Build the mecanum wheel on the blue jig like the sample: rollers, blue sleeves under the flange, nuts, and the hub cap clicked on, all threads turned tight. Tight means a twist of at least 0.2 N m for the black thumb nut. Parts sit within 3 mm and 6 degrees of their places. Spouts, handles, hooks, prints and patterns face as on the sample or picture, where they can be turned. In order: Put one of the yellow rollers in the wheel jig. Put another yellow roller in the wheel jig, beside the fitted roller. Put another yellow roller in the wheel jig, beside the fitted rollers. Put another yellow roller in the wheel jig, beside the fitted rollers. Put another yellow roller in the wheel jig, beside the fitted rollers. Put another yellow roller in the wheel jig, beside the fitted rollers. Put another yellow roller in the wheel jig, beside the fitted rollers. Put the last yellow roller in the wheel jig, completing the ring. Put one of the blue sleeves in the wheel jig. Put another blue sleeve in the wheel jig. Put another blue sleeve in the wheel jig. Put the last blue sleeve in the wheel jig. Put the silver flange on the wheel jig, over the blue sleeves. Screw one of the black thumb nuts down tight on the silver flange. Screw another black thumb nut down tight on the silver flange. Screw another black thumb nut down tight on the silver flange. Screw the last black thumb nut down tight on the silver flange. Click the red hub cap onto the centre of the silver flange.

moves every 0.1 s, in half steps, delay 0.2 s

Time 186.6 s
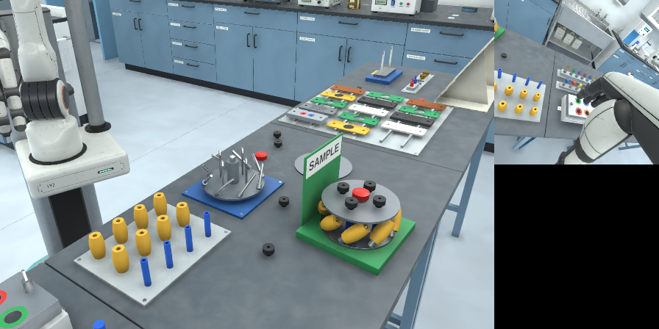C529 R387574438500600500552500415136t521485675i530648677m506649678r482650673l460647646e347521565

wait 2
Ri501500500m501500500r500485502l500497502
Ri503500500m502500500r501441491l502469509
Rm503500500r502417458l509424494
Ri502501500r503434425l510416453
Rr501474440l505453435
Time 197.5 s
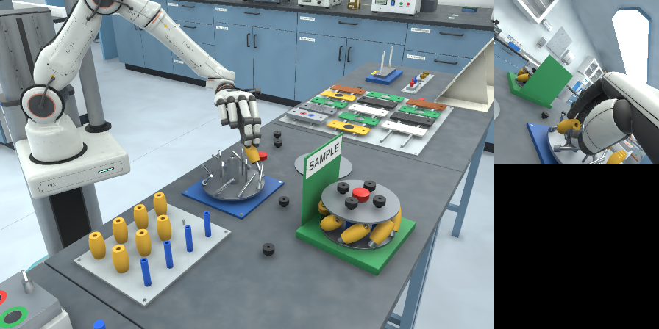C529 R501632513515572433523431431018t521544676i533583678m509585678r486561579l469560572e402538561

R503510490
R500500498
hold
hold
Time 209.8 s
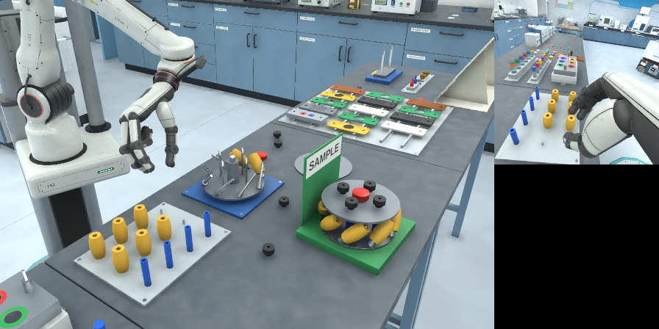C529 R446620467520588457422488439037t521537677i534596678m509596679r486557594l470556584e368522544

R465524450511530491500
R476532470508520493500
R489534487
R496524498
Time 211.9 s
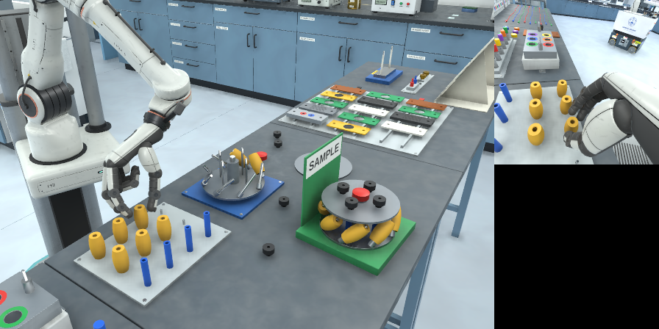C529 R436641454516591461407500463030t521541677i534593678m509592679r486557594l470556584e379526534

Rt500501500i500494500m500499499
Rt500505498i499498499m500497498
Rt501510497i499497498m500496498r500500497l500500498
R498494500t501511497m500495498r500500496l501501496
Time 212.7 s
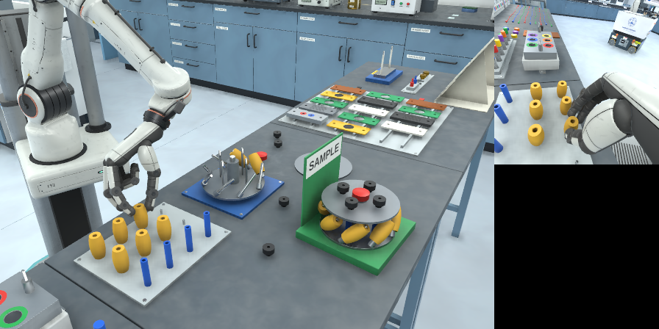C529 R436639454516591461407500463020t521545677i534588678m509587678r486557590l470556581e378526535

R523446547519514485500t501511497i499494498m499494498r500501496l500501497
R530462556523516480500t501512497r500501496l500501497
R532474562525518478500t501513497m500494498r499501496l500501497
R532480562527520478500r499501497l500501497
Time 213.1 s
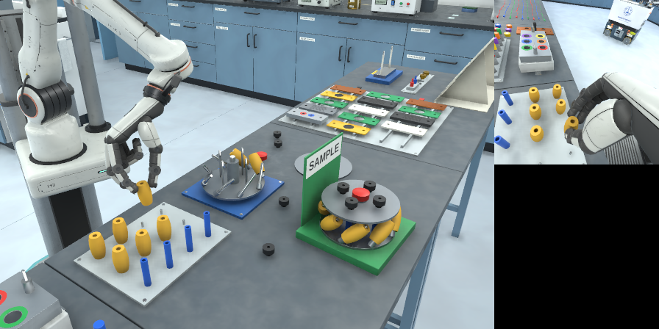C529 R439627460520592467405510470020t521545677i534587678m509586678r486558585l470558576e372523538

R532482564527520478500r499502498
R530486564527518478500
R530488564528518476500i499493498m500493497r500502499
R530488562528518476500
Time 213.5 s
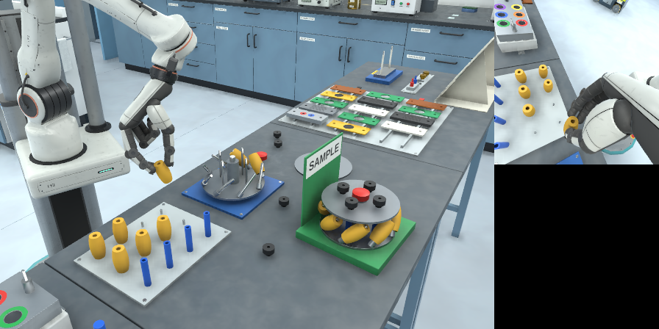C529 R447622474531593480405529487020t521546677i534587678m509586678r486559581l469559573e370523539

R530490562527518478500
R530496564527518478500
R530504564527518478500
R530510558525516478500
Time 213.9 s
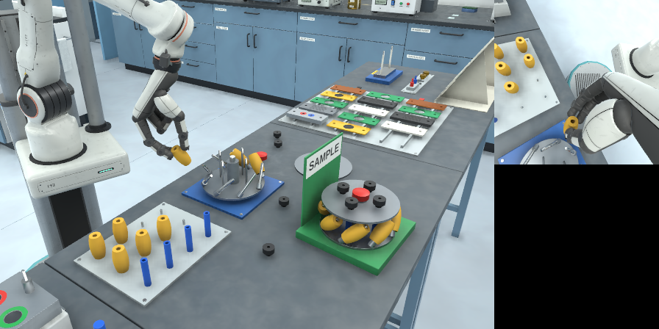C529 R455620489544589492411545508020t521546677i534587678m509586678r486561580l469559572e367522541

R527520544517510485500
R522524527
R513518513504500498500
hold
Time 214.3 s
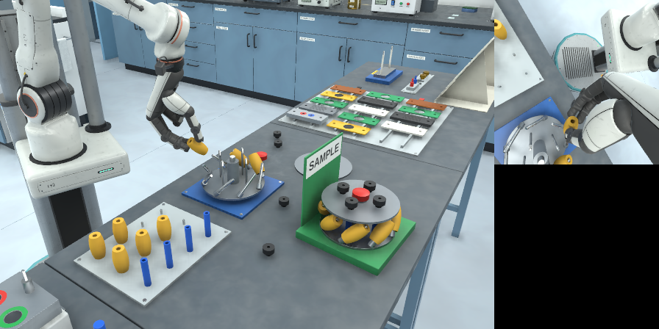C529 R463622501556583499420554525020t521546677i534587678m509586678r486561580l469559572e366522541

hold
hold
R502504500502498502500
R508508501504496504500
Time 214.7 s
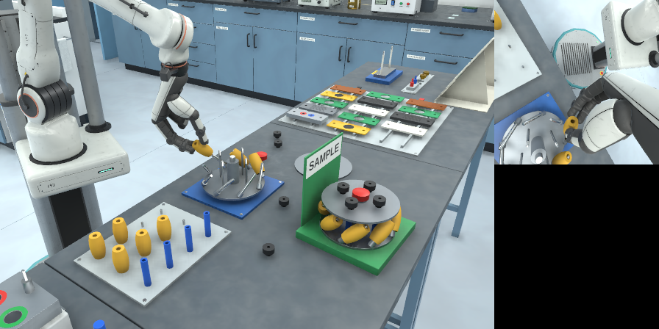C529 R465624503556583500420554526020t521546677i534587678m509586678r486561580l469559572e367522541

R512512505
R511512507
R511516509
R515520511
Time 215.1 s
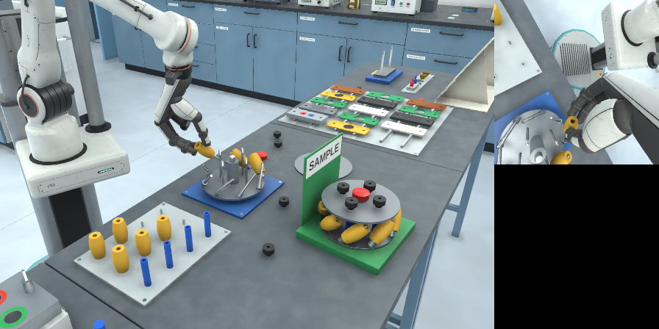C529 R467626503555584503419552526020t521546677i534587678m509586678r486561580l469559572e370523540

R523528516
R527534518
R523528516
R517520513
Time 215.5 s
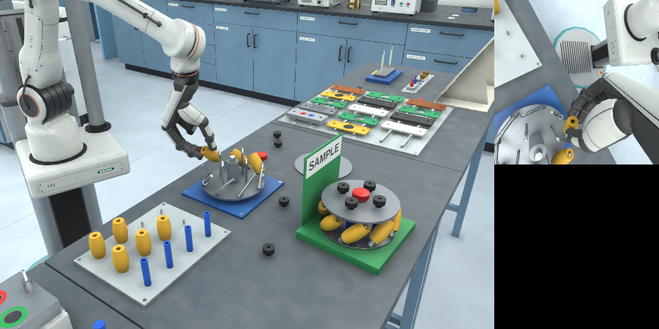C529 R471631506554584503419552526020t521546677i534587678m509586678r486561580l469559572e374524539

R506508506
R500502502
hold
hold
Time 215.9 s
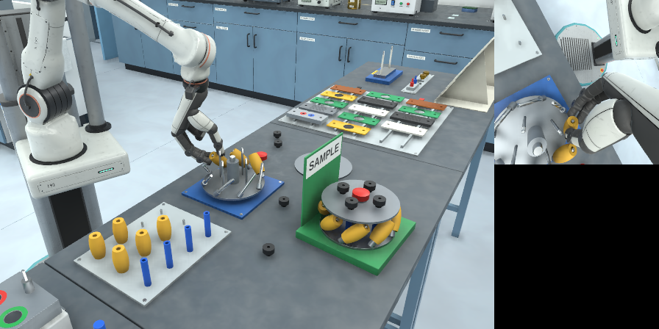C529 R475636509554584502419552526020t521546677i534587678m509586678r486561580l469559572e379526538

Rt501506498i499497499m500496498
Rt499500500i500499500m500499500
R496496500t500499500i500501500m500501500
Rt500499500i500502500m500502500
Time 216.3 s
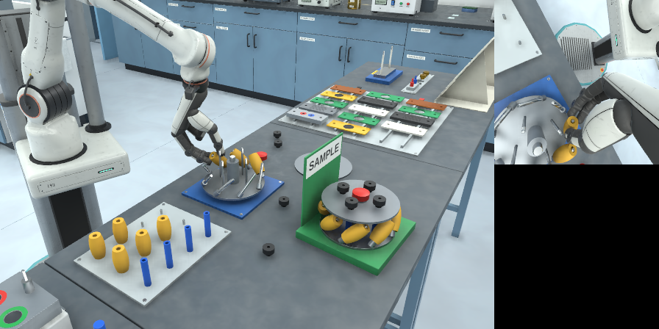C529 R475636509555584503419552526020t521545677i534587678m509586678r486561580l469559572e379525538

Rt500498500i500502500m500503500
Rt500498500i500503500m500503500
Rt500493500i500507500m500508500r500499502l500498504
Rr500497509
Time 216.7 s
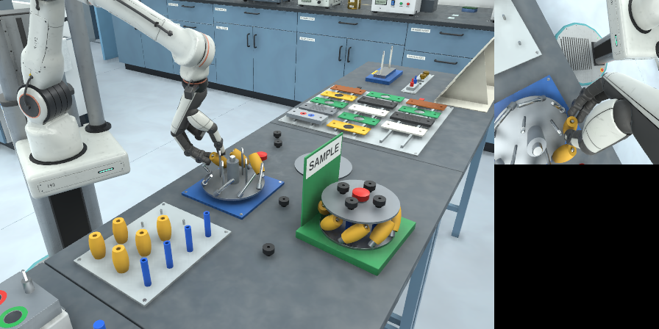C529 R475636509555584503419552526025t521543677i534590678m509589678r486561580l469559572e378525538

Ri499503500r500499507l501497505
Rr500499503l501499506
Rr500500503l501499505
Rl501500505
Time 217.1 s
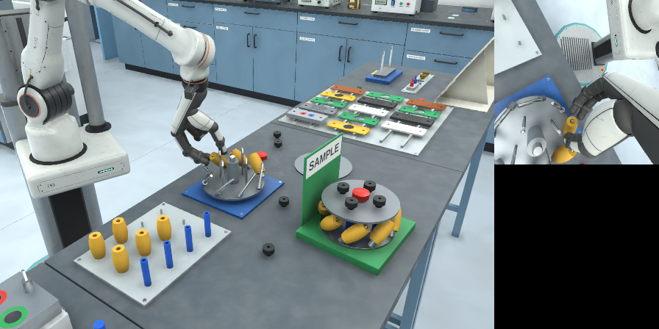C529 R475636509555584503419552526038t521537677i534596678m509596678r486559587l469556578e378525538

Rr500500503
Rr500500503l500500502
R492490495
R477474488r500499502
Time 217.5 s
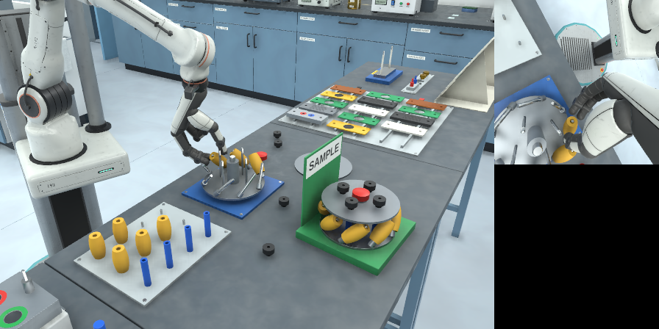C529 R475636509555584503419552526038t521537677i533596678m509596678r486558591l470556584e378525538

R466462472498498502500r500499502
R459458457496496506500
R464466436493492513500
R470478412485486521500
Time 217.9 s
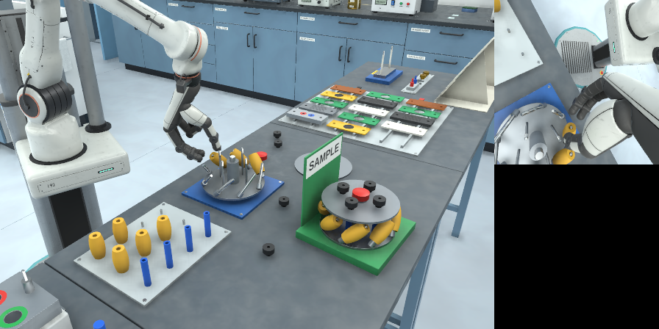C529 R470630505554584503418552524038t521536677i533596678m509596678r486557594l469555584e375524539

R475490395482482527500
R477496391480482529500
R477496393480482529500
R477496393478482528500
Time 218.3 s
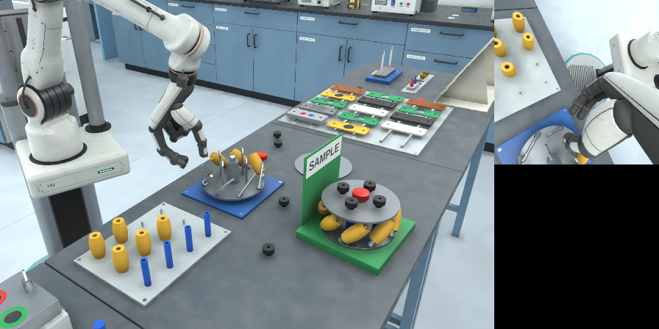C529 R463626485540592500409540510038t521536677i533596678m509596678r486557594l469555584e378526535

R477496393478482528500
R477496393478482530500
R477498397478482528500
R477500401480484525500
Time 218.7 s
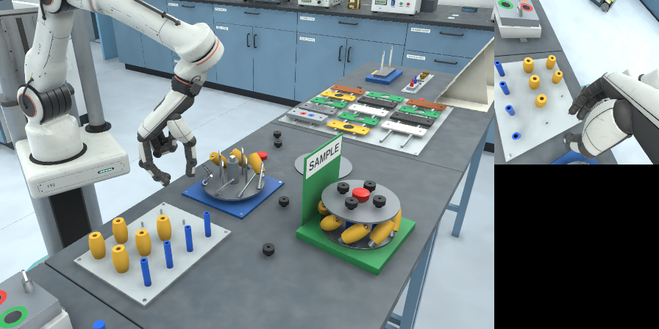C529 R457626462521597491402520492038t521536677i533596678m509596678r486557594l469556584e388531527

R481510423483488521500
R489526457489494513500
R495528484492496505500
R496514496
